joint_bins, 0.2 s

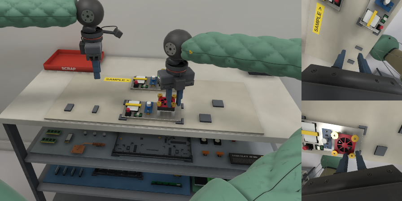R joints 111 49 -109 118 -79 81 -144, 678 -193 75, 0 1 -100, 50 -87 -1, 24. L joints 106 39 -96 111 103 -89 3, 701 88 141, 0 0 -100, -93 -36 0, 38. Torso joints 482. Camera -11 -280 569, 79 19 -58, 24 -97 1

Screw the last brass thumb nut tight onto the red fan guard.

128 128 128 128 127 128 127 55 128 128 128 128 128 128 128 88 128
